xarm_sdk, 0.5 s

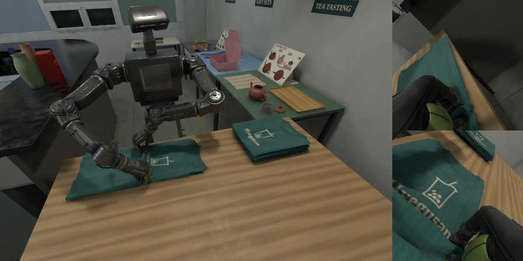R 511 -140 817, 0 0 -100, 1 100 0, 6, tips 15 26 124, 21 46 124, 5 46 124, -12 47 121, -28 49 110. L 310 -137 817, 1 0 -100, 1 100 0, 4, tips 14 -35 124, 21 -56 124, 4 -53 125, -13 -51 122, -27 -52 109. Base. Camera 1055 -17 1488, -76 18 -63, 26 97 -3
right.set_servo_cartesian([510.6, -139.5, 816.9, -180.0, 0.3, 179.2])
right.set_gripper_position(50)
right.move_thumb(15.3, 25.8, 123.6)
right.move_index(21.2, 46.4, 124.2)
right.move_middle(5.4, 46.3, 124.3)
right.move_ring(-12.2, 47.0, 121.4)
right.move_little(-27.7, 49.3, 109.6)
left.set_servo_cartesian([310.0, -137.0, 817.3, 179.8, 0.6, 179.7])
left.set_gripper_position(36)
left.move_thumb(14.0, -35.2, 123.9)
left.move_index(20.9, -55.9, 123.9)
left.move_middle(4.1, -52.6, 125.3)
left.move_ring(-12.8, -50.5, 121.5)
left.move_little(-27.2, -51.9, 109.3)
base.move(0.0, 0.0, 0.0)

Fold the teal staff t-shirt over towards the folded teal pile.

right.set_servo_cartesian([510.1, -140.0, 811.8, -180.0, 0.0, 179.4])
right.set_gripper_position(0)
right.move_thumb(19.2, 61.2, 109.7)
right.move_index(18.6, 29.6, 115.0)
right.move_middle(5.1, 38.1, 120.1)
right.move_ring(-12.2, 47.3, 121.7)
right.move_little(-27.5, 49.7, 109.6)
left.set_servo_cartesian([307.7, -136.7, 814.0, 179.6, 0.4, 179.8])
left.set_gripper_position(0)
left.move_thumb(19.1, -68.0, 108.1)
left.move_index(20.1, -42.2, 117.8)
left.move_middle(4.8, -42.0, 120.0)
left.move_ring(-12.8, -50.0, 121.5)
left.move_little(-27.2, -51.5, 109.3)
